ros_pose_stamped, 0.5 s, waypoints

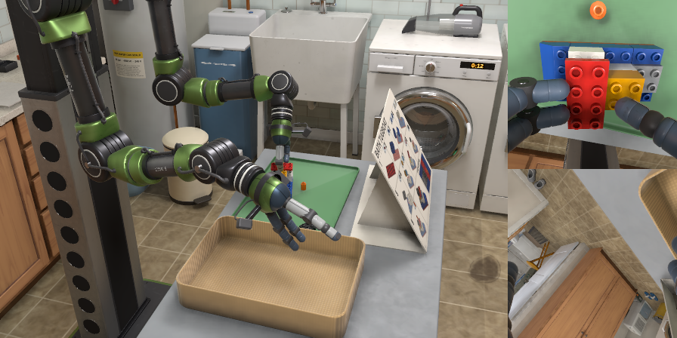R 676 -381 1058, 72 1 -69, -59 53 -60, 126, tips 0 -75 146, 12 74 147, -12 74 147. L 448 167 877, 0 -2 -100, 19 -98 2, 34, tips 0 26 130, 12 -25 131, -12 -25 131. Base. Camera 871 -1201 1676, -30 82 -49, 94 33 -3
right_pose: {position: {x: 0.6763, y: -0.3812, z: 1.0580}, orientation: {x: -0.447, y: 0.805, z: -0.183, w: 0.346}}
right_gripper: {position: 0.1261}
right_thumb: {thumb_x: 0.0000, thumb_y: -0.0749, thumb_z: 0.1456}
right_index: {index_x: 0.0115, index_y: 0.0737, index_z: 0.1467}
right_middle: {middle_x: -0.0115, middle_y: 0.0737, middle_z: 0.1467}
left_pose: {position: {x: 0.4477, y: 0.1674, z: 0.8768}, orientation: {x: 0.995, y: 0.097, z: -0.001, w: 0.012}}
left_gripper: {position: 0.0340}
left_thumb: {thumb_x: 0.0000, thumb_y: 0.0261, thumb_z: 0.1299}
left_index: {index_x: 0.0115, index_y: -0.0253, index_z: 0.1306}
left_middle: {middle_x: -0.0115, middle_y: -0.0247, middle_z: 0.1311}
base: {forward: 0.0000, left: 0.0000, turn_left: 0.000}

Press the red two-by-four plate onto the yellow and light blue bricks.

right_pose: {position: {x: 0.6762, y: -0.3814, z: 1.0580}, orientation: {x: -0.447, y: 0.805, z: -0.183, w: 0.346}}
right_thumb: {thumb_x: 0.0000, thumb_y: -0.0748, thumb_z: 0.1456}
right_index: {index_x: 0.0115, index_y: 0.0736, index_z: 0.1468}
right_middle: {middle_x: -0.0115, middle_y: 0.0736, middle_z: 0.1468}
left_pose: {position: {x: 0.4483, y: 0.1672, z: 0.9026}, orientation: {x: 0.995, y: 0.097, z: -0.001, w: 0.011}}
left_gripper: {position: 0.0322}
left_thumb: {thumb_x: 0.0000, thumb_y: 0.0247, thumb_z: 0.1296}
left_index: {index_x: 0.0115, index_y: -0.0258, index_z: 0.1312}
left_middle: {middle_x: -0.0115, middle_y: -0.0227, middle_z: 0.1301}
base: {forward: 0.0001, left: 0.0001, turn_left: 0.000}
